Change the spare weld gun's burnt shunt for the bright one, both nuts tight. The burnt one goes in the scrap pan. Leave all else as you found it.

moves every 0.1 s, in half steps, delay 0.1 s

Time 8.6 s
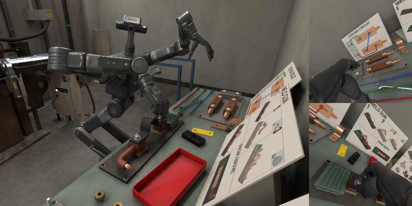C524 R506590415500600500579500439003t514534624i515561626m506544563r490541557l478541551e407534426 L564543503500600500404500528096t515512623i521394624m504394625r487393622l472396602e550536577

R498496503500408500500e490582475
R500498504502404501500
R500498504502398501500
R497498505502392501500
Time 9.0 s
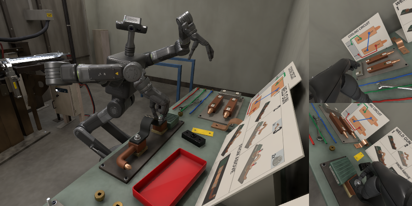C524 R506590415500600499600500497004t514534624i515561626m507545562r490542556l478542551e404547423 L564543503500600500404500528096t515512623i521394624m504394625r487393622l472396602e550536577

R498496506500402500500t502506499i501492498r500501500
R497498505500436500500t500501500i500499500r500501500
R497498505502472501500t500500499i500501500r500499500
R495498504502494501500t500500499i500503500r500499500
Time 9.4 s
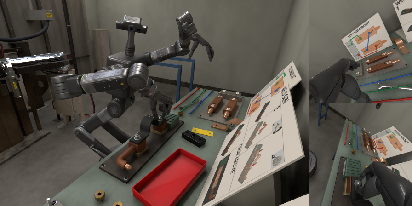C524 R506590415501600500583500555006t514532625i515561626m507545562r490543556l478542550e414557416 L564543502500600500404500528096t515512623i521394624m504394625r487393622l472396602e550536577

Rt501499500i500502500
Rt501498500i500503500
R500498500499518502500t500497500i499503500
R499498502499560502500t500497500m500500502r500500503l500499501
